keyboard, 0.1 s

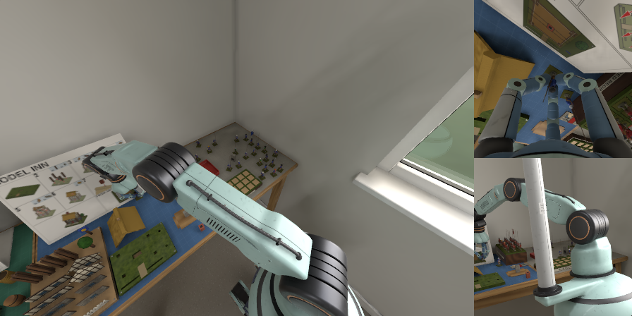R -460 634 386, -5 99 11, 70 -4 71, 7, tips 0 -12 146, 10 6 146, -9 6 145. Base. Head -41 46. Camera 698, 0 72 70, 100 0 0

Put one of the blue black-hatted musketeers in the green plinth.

> d9 r23 w3 q2 x7
